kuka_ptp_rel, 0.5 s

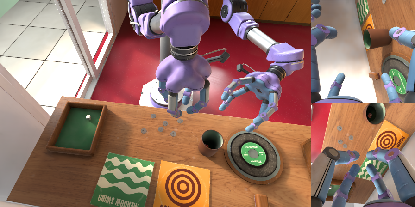R joints 49 -2 78 72 -161 118, 726 -232 247, 17 3 -99, 70 -71 10, 29, tips 0 -25 178, 24 0 179, 0 24 179, -24 0 179. L joints 28 -5 72 82 -81 -1, 751 -18 149, 41 -85 -34, -75 -10 -65, 150, tips 0 85 179, 85 0 179, 0 -85 179, -85 0 179. Camera 995 -389 711, -54 15 -83, 27 96 0

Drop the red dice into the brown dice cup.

END
